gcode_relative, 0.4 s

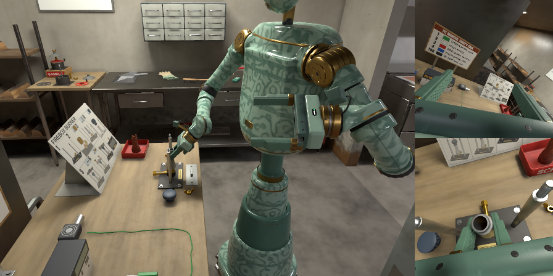R 427 -183 109, 66 -23 -72, -33 -94 -1, 28. L 389 413 527, 83 -56 -7, -50 -78 37, 110. Base. Camera 691 843 757, -35 -81 -47, -92 40 1

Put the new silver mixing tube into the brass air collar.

T1 G91 G1 X3.8 Y-0.9 Z-1.4 A1.5 B4.4 C0.0 S18.4
